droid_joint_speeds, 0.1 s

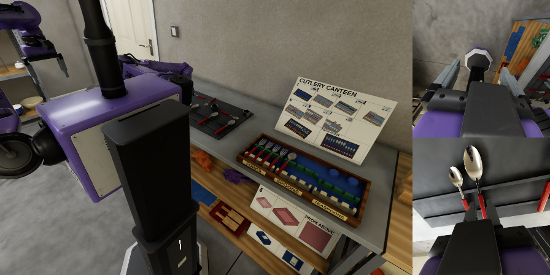R joints 98 -16 -75 116 115 -90 17, 336 -518 914, 0 1 -100, -100 -2 0, 25. L joints 146 2 41 71 8 -100 69, 523 39 1182, 0 0 -100, 0 -100 0, 94. Torso joints 759. Base. Camera -465 210 1486, 52 -60 -60, -74 -67 3

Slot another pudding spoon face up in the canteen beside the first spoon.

[-0.14, 0.07, 0.08, -0.08, 0.13, 0.08, -0.06, 0.74, 0.01, 0.00, 0.00, -0.02, 0.02, -0.03, 0.01, 0.00, -0.009, 0.000, 0.000, 0.00]
